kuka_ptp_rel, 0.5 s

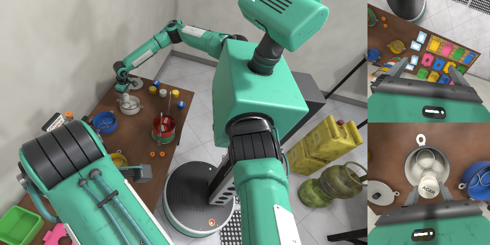R joints 72 48 -104 79 -98 61 -134, 622 -361 858, 1 0 -100, 19 98 0, 52. L joints 152 74 -129 119 113 -101 42, 427 403 1314, 1 1 -100, 0 100 1, 110. Torso joints 775. Base. Camera 303 505 1747, -7 -62 -78, -99 -6 13

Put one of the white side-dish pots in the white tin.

R: PTP_REL {A1 -4.04, A2 -2.77, A3 -0.18, A4 -5.12, A5 -0.42, A6 -3.63, A7 -1.99}
R: GRIP(44.8)
L: PTP_REL {A1 0.05, A2 0.07, A3 0.01, A4 0.07, A5 -0.01, A6 -0.04, A7 0.03}
